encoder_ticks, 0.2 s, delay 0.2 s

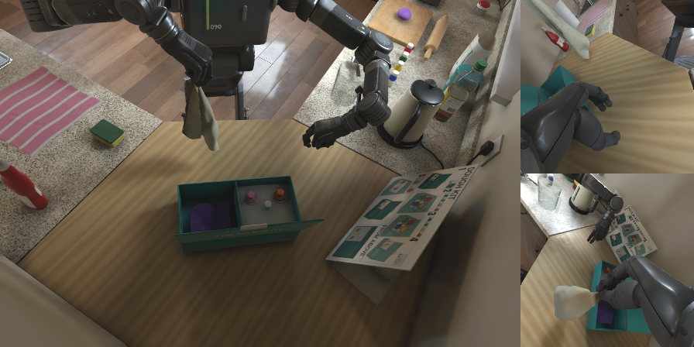R joints 112 51 -80 103 119 -77 -12, 404 -141 378, 0 0 -100, 34 94 0, 0, tips 16 43 125, 27 48 125, 8 52 127, -10 43 56, -22 42 51. L joints 69 50 -65 82 111 -87 -76, 460 238 123, 0 0 -100, 26 97 0, 46, tips 15 -16 124, 24 -77 125, 6 -77 125, -10 -40 66, -21 -39 60. Torso joints 393. Base. Camera 1045 -199 988, -49 22 -85, 22 97 12
3320,2630,1143,3216,3397,1175,1910,0,16,43,125,27,48,125,8,52,127,-10,43,56,-22,42,51,2833,2613,1306,2979,3313,1061,1188,46,15,-16,124,24,-77,125,6,-77,125,-10,-40,66,-21,-39,60,393,0,0,2048

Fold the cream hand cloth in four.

3319,2615,1144,3214,3395,1177,1915,0,19,72,111,19,35,119,4,36,117,-10,42,56,-21,41,51,2833,2614,1307,2979,3313,1062,1189,46,15,-17,124,24,-77,125,6,-77,125,-9,-40,65,-22,-40,59,393,0,0,2048
